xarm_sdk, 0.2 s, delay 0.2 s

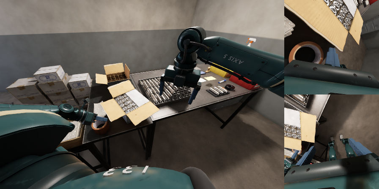R 440 50 346, 0 0 -100, 0 -100 0, 110. L 323 405 111, 55 -49 -68, -16 -86 49, 0. Camera 106 39 604, 69 35 -63, 45 -89 0
right.set_servo_cartesian([439.8, 50.1, 345.6, -180.0, 0.0, 0.0])
right.set_gripper_position(850)
left.set_servo_cartesian([322.5, 405.0, 110.8, 144.5, -33.3, 10.8])
left.set_gripper_position(0)

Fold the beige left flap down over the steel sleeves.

right.set_servo_cartesian([439.8, 49.8, 345.6, -180.0, 0.0, 0.0])
left.set_servo_cartesian([347.2, 393.5, 104.0, 144.5, -33.3, 10.8])
